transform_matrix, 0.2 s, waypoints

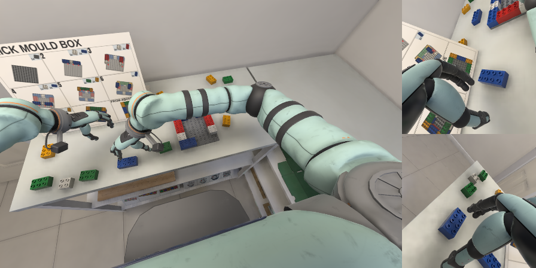R 364 126 76, -1 -1 -100, 1 100 -1, 81, tips 12 -8 104, 20 86 105, 5 87 106. L 464 221 87, 0 0 -100, -70 71 0, 46, tips 13 -10 104, 20 -69 105, 6 -69 106. Base. Head -15 53. Camera 139 -18 530, 46 -16 -87, -26 -96 4
right matrix: -1.000 0.013 -0.006 0.364 0.013 1.000 -0.007 0.126 0.006 -0.007 -1.000 0.076; gripper: 0.081; thumb: 0.012 -0.008 0.104; index: 0.020 0.086 0.105; middle: 0.005 0.087 0.106
left matrix: -0.712 -0.702 0.002 0.464 -0.702 0.712 0.001 0.221 -0.002 -0.001 -1.000 0.087; gripper: 0.046; thumb: 0.013 -0.010 0.104; index: 0.020 -0.069 0.105; middle: 0.006 -0.069 0.106
base: 0.000 0.000 0.000
head: -0.270 0.919

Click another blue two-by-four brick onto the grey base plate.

right matrix: -1.000 0.026 0.002 0.361 0.026 1.000 -0.002 0.160 -0.002 -0.002 -1.000 0.071; thumb: 0.013 -0.007 0.104
left gripper: 0.047; thumb: 0.012 -0.009 0.104; middle: 0.005 -0.069 0.105
